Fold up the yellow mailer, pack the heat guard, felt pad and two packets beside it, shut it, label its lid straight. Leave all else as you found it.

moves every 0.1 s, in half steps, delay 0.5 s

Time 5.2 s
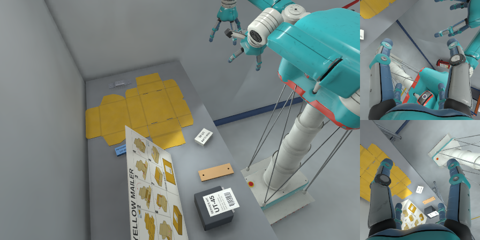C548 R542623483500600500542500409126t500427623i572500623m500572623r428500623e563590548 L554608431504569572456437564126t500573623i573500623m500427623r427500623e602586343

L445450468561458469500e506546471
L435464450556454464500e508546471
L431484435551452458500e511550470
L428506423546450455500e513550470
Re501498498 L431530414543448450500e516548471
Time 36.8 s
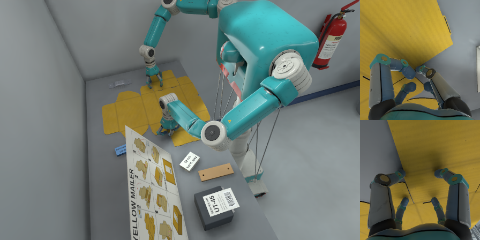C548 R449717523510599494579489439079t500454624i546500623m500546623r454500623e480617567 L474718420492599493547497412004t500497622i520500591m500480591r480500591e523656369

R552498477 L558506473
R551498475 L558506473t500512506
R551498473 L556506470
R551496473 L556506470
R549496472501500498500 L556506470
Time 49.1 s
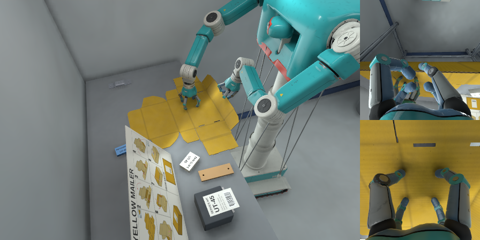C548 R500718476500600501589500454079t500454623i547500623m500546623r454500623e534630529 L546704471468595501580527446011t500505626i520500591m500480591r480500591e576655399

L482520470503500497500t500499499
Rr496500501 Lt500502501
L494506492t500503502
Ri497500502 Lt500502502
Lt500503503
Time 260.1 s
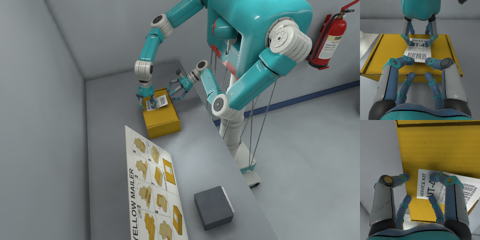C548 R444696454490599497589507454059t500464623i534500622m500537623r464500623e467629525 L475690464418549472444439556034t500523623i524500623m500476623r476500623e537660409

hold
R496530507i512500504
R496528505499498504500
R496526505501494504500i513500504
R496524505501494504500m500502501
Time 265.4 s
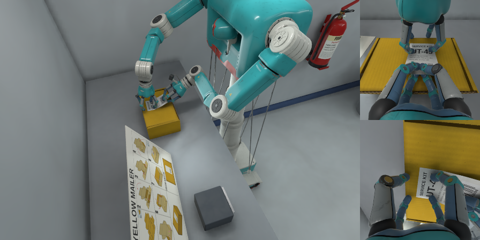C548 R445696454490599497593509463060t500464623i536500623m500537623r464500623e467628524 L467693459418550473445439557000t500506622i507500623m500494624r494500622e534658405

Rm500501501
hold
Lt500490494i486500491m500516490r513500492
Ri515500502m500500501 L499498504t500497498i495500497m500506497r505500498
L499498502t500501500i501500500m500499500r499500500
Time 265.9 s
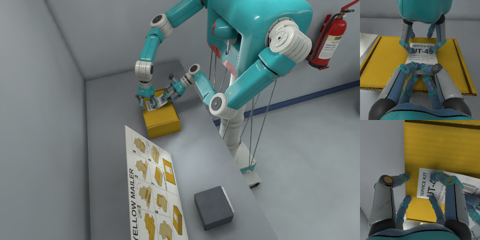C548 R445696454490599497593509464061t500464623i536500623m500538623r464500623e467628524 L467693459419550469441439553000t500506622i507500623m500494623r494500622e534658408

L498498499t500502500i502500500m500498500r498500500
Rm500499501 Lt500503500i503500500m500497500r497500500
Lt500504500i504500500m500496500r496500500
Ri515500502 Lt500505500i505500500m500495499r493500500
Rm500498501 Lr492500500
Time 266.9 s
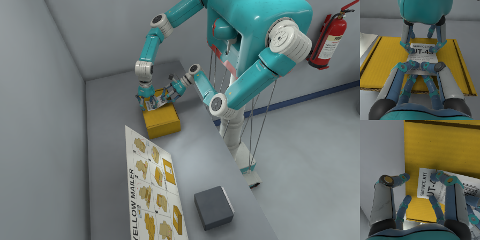C548 R445696454490599497593509464061t500464623i536500623m500538623r464500623e467628524 L467693459419550469442439553010t500512623i512500623m500489624r491500622e534658408

L529488516
L532488518r501500499
R495522509i508500502 L536488519r505500498
Ri502500502 L534488514r508500497
Ri497500502m500501500 L524492511r510500496
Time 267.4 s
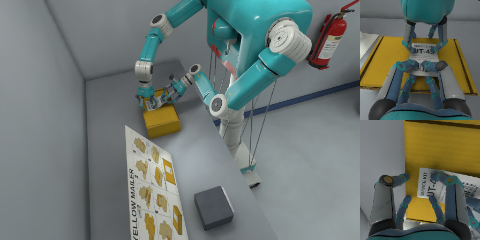C548 R445696453490599497593508464060t500464623i537500623m500538623r464500623e467628524 L468693458419550469441439553014t500514623i514500623m500486623r483500624e535659407

Ri492500502 Lr512500495
Ri489500502 Lr513500494
Ri486500502m500502500 Lr514500493
R496520507i483500501 Lr514500493
R497516512i481500501 L505496505r514500492
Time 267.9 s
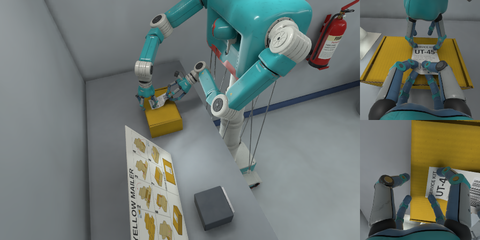C548 R445696454490599498593509463057t500464623i551500623m500535624r464500623e467628523 L474690461419550469442438553015t500514623i514500623m500486623r476500627e536660408

R498514514i479500500m500502500 L503496505r514500492
R500512515i479500499 L498498506r513500493
R501512513i480500499 L498500506
R503512511i483500498 L499500504r503500499
R503510511 Lr495500504
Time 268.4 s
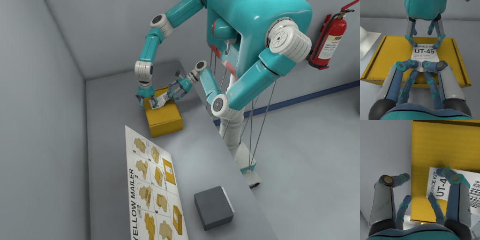C548 R445696454490600499592509463058t500464623i550500624m500535623r464500623e467628523 L475690462419550469442439553015t500514623i514500623m500486623r480500625e537660408

R503502511i496500499 Lr494500504
R504494509i505500501 Lr495500503
R503488503i510500501
R502484499i510500501
R504480499i507500500
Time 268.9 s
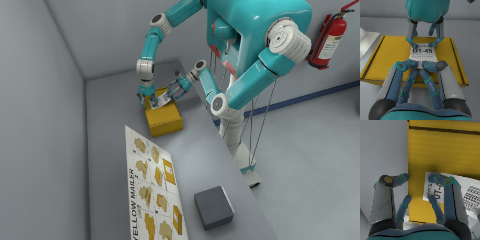C548 R446696457489599497592509463059t500464623i529500623m500536622r464500623e466628528 L474690463419550469442439553015t500514623i514500623m500486623r493500619e536660409

R504482501i504500500m500499500
R502488501
hold
hold
hold
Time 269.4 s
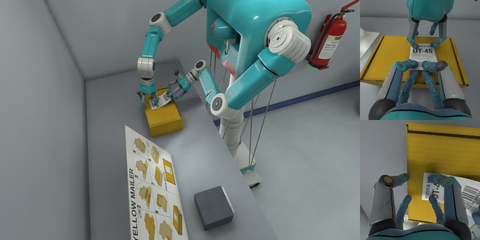C548 R446695458488599496592510463060t500464623i532500623m500537623r464500623e466628530 L474690463419550469442439553015t500514623i514500623m500486623r486500623e536660409

hold
hold
L504498501
L504498499
hold
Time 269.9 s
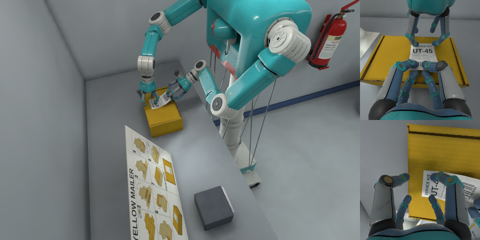C548 R447692458488599496592510463059t500464623i536500623m500537623r464500623e465627530 L474690463419550469442439553015t500514623i514500623m500486623r486500623e536660409

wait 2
L506498502
L509498505
L511498505
L512498503
L513498504
L513498504
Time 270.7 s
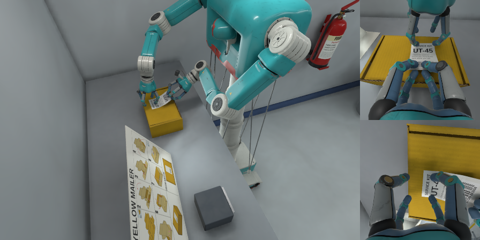C548 R447692458488599496592510463059t500464623i536500623m500537623r464500623e465627530 L474691463419550469442439553015t500514623i514500623m500486623r486500623e536660409

L512498503
hold
hold
R504496501t500501500m500499500r501500500 L504494495501500498500t500501500i501500500m500499500r499500500
R518496501502504494500t500505500i495500500m500495500r505500500 L521476464503500490500t500510500i510500500m500491500r490500500
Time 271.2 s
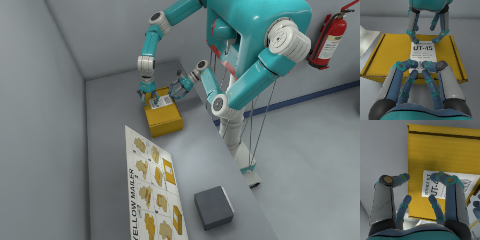C548 R447692458488599496592510463059t500464623i536500623m500537623r464500623e465627530 L477691463419551469442439553015t500514623i514500623m500486623r486500623e537661410

R535494500503510488500t500505500 L537456427505500483500t500518500i518500500m500482500r482500500
R544494498504512487500t500505500m500495500r505500500 L545446409506500479500t500524500i524500500m500476500r476500500e523500411
R542498497504512487500t500505500i496500500m500495500r505500500 L545446407506498479500t500523500i525500500m500475500r475500500
R529510500503508490500t500505500i496500500m500495500r505500500 L547446409506498479500
R516520502500504494500t500503500i496500500m500496500 L542448418506500479500
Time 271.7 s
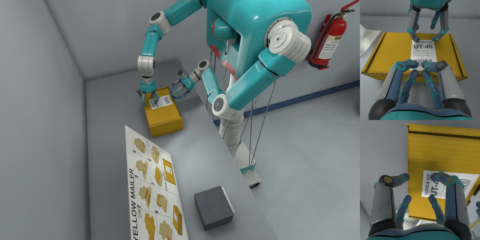C548 R447692458488599496592510463059t500464623i536500623m500536623r464500623e465627530 L478691463420551469441439553015t500514623i514500623m500486623r486500623e538661409

R508516500t500509497i488500496m500488496r512500496 L527468448504500487500
Rt500501500i498500500m500499500r501500500 L509488482
Rt500498501
Rt500496501
hold
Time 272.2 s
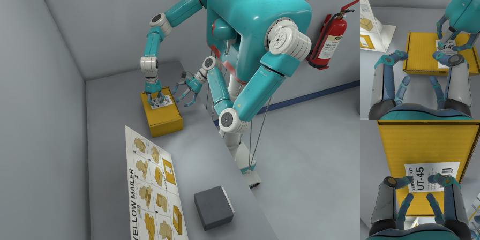C548 R456693458498600500589501455043t500472623i530500623m500529623r471500623e467629529 L490678441430567473431448550073t500544623i542500624m500458623r458500623e543660387

hold
R501500502
R501506502
R502512501
R502512499
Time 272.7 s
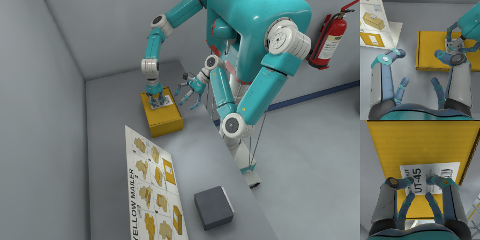C548 R457695458500600499589500454038t500474623i526500623m500526623r474500623e467631529 L493674435435571474428451549079t500546623i546500623m500454623r454500623e545658382

R502508501
R502508501
hold
Rt500499501
R502508501
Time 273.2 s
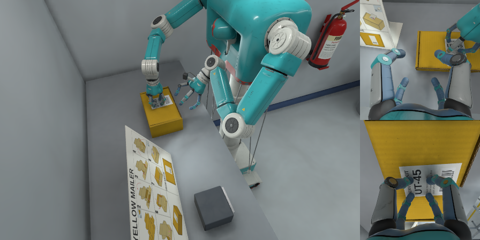C548 R457697458500600499589500454039t500474623i526500623m500527623r474500623e468631529 L493674435435571474428451549079t500546623i546500623m500454623r454500623e545658382

R502510501
R502514501t500499502i501500501
R502518501r499500501
hold
R502520501
hold
Rt500498502
hold
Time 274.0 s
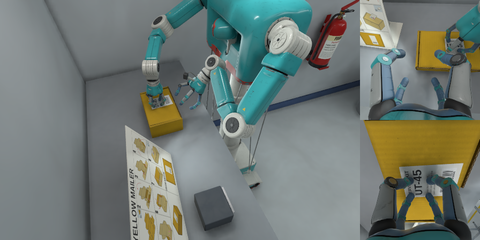C548 R457697458498600499589501454039t500474623i526500623m500527623r474500623e468631528 L493674435434571474428451549079t500546623i546500623m500454623r454500623e545658382

hold
R504510501t500497502
R504498501500498494500i502500501
R504488501t500497501i501500500
R505480504499500496500
R513478506t500500499i499500499
R523482508501500498500t500502499
R537490510r500500499
R542496512 L502498501
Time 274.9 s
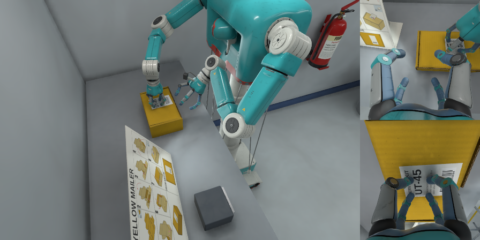C548 R457696458499600500589501454040t500473624i527500624m500527623r473500624e468631528 L493674435435571474428451549079t500546623i546500623m500454623r454500623e545659382

R534510512
R521520508
R510514503
R504504501
hold
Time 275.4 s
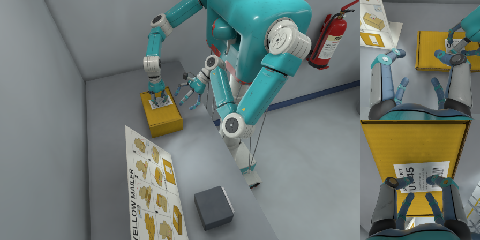C548 R461693459501600500589499454040t500473624i526500623m500527623r473500624e467631531 L493674435435571474428451549079t500546623i546500623m500454623r454500623e545658382

hold
R502498501
R502504501
R500510500
R500512500
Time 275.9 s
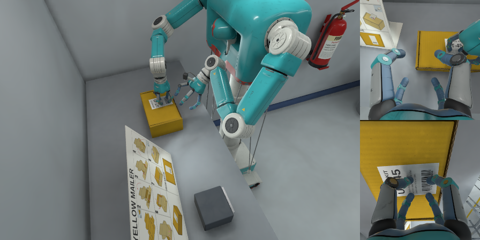C548 R466696461501600500589499454040t500473624i526500623m500527623r473500623e468633533 L493674435435571474428451549079t500546623i546500623m500454623r454500623e545658382

R502512499
R504512499
Rt500498501
R502512499r500500501
hold
hold
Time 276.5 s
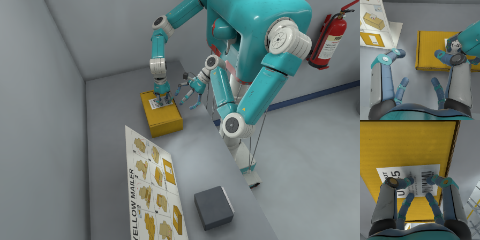C548 R466697461500600500589500454038t500475623i526500623m500527623r473500623e468634532 L493674435434571474428451549079t500546623i546500623m500454623r454500623e545658382

R504512501498500501500t500497501r500500501
R506514502496500505500t500497502
R506514502496498507500
R504514501498498508500t500497502r499500501
R504514501498500506500i501500502
Rt500497501
Rt500497501
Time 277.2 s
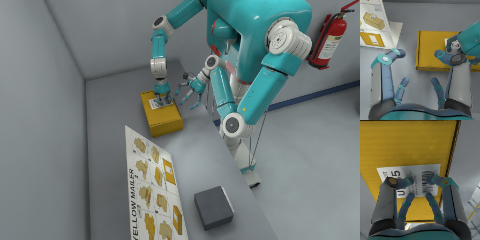C548 R466697461499600499589501454038t500475622i526500623m500527623r474500623e468634533 L493674435434571474428451549079t500546623i546500623m500454623r454500623e545658382

Ri502500502r500500499
Rm500502502
Ri503500503
R501516502
Rm500503502
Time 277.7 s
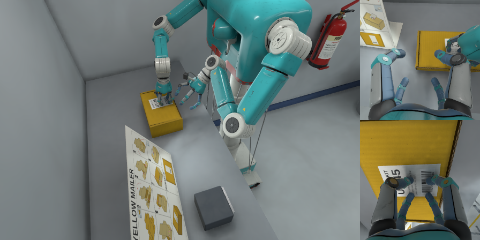C548 R467697461492600497589505454038t500474623i525500622m500525622r473500624e468634534 L493674435434571474428451549079t500546623i546500623m500454623r454500623e545658382

R501514502t500494500i508500502m500507501r496500500
R501506502t500484499i518500502m500518501r488500500
R501496502t500475498i530500501m500529500r481500500
R501488502t500482499i533500500m500530499
R503484503t500495500i528500498m500518498
R501480502t500503500i509500498m500500499r496500500
R502480501499500502500i494500500m500493500
R500480500t500502500i489500501m500493501
R500480500i490500501m500496501
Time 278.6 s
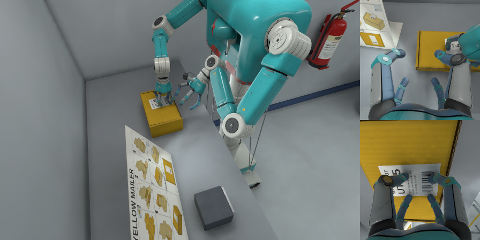C548 R467697461493600497589505454067t500458623i535500623m500538624r463500623e468634534 L493674435435571474428451549079t500546623i546500623m500454623r454500623e545659382

R502480501
R503476505
R505450520m500499500
R508424538
R509416557
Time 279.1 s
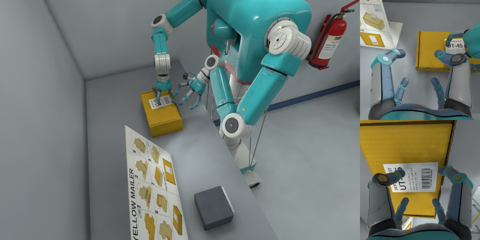C548 R467693461492600497589506454082t500453623i552500623m500549623r454500623e467632535 L493674435435571474428451549079t500546623i546500623m500454623r454500623e545658382

R512424568
R511430570
R511436563
R507458541
R505480520
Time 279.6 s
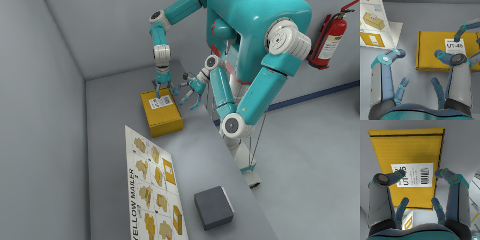C548 R467681465492600497589506454080t500454623i547500623m500547623r454500623e464628539 L493674435435571474428451549079t500546623i546500623m500454623r454500623e545658382

R503492505
hold
hold
hold
hold
